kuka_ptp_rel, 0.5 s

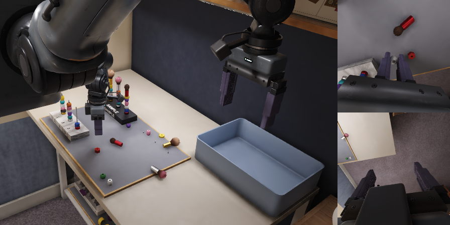R joints 2 132 6 126 -68 38 135, 344 -409 485, 0 0 -100, 0 -100 0, 94. L joints 74 47 -115 109 -57 -22 -61, 359 244 74, 0 0 -100, -48 -88 0, 19. Torso joints 688. Base. Camera -151 -746 792, 57 66 -49, 78 -62 7

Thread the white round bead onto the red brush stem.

R: PTP_REL {A1 0.12, A2 0.14, A3 0.05, A4 -0.12, A5 -0.11, A6 0.24, A7 -0.12}
L: PTP_REL {A1 11.52, A2 14.57, A3 -3.71, A4 11.79, A5 -5.01, A6 3.61, A7 -21.34}
L: GRIP(15.5)
SET_torso({t1 -1.6})
